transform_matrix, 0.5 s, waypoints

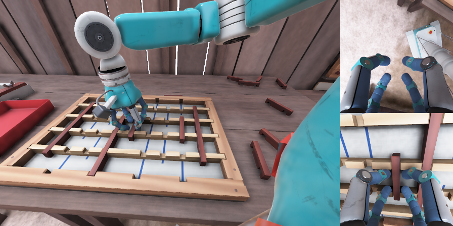R 403 -165 37, -7 -8 -99, 100 -5 -7, 30, tips 0 -22 123, 21 0 123, 0 21 123, -21 0 123. L 389 303 226, -1 0 -100, 41 -91 0, 31, tips 0 22 123, 22 0 123, 0 -22 123, -22 0 123. Base. Head -43 38. Camera 140 -59 277, 58 -54 -61, -68 -73 0
right matrix: 0.041 0.997 -0.070 0.403 0.996 -0.047 -0.082 -0.165 -0.085 -0.066 -0.994 0.037; gripper: 0.030; thumb: 0.000 -0.022 0.123; index: 0.021 0.000 0.123; middle: 0.000 0.021 0.123; ring: -0.021 0.000 0.123
left matrix: 0.913 0.408 -0.010 0.389 0.408 -0.913 -0.002 0.303 -0.010 -0.003 -1.000 0.226; gripper: 0.031; thumb: 0.000 0.022 0.123; index: 0.022 0.000 0.123; middle: 0.000 -0.022 0.123; ring: -0.022 0.000 0.123
base: 0.000 0.000 0.000
head: -0.752 0.658

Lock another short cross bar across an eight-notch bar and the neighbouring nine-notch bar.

right matrix: 0.024 0.997 -0.067 0.395 0.996 -0.030 -0.083 -0.180 -0.085 -0.065 -0.994 0.062; gripper: 0.032; thumb: 0.000 -0.023 0.123; index: 0.022 0.000 0.123; middle: 0.000 0.022 0.123; ring: -0.022 0.000 0.123
left matrix: 0.913 0.409 -0.011 0.389 0.409 -0.913 -0.002 0.303 -0.010 -0.003 -1.000 0.226; thumb: 0.000 0.023 0.123; index: 0.023 0.000 0.123
